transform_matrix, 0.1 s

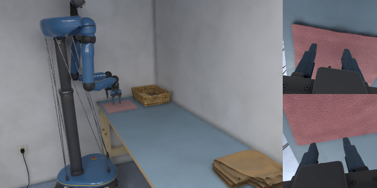R 312 -71 83, 2 0 -100, 100 -4 2, 52. L 326 174 81, 2 0 -100, 100 -5 2, 52. Base. Camera -343 -2194 788, 38 88 -28, 91 -41 -5
right matrix: 0.042 0.999 0.016 0.312 0.999 -0.042 -0.002 -0.071 -0.001 0.016 -1.000 0.083; gripper: 0.052
left matrix: 0.049 0.999 0.023 0.326 0.999 -0.049 0.001 0.174 0.002 0.023 -1.000 0.081; gripper: 0.052
base: 0.000 0.000 0.000

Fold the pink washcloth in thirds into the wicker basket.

right matrix: 0.042 0.999 0.017 0.313 0.999 -0.042 -0.001 -0.070 -0.001 0.017 -1.000 0.067
left matrix: 0.049 0.999 0.015 0.326 0.999 -0.049 0.000 0.175 0.001 0.015 -1.000 0.067
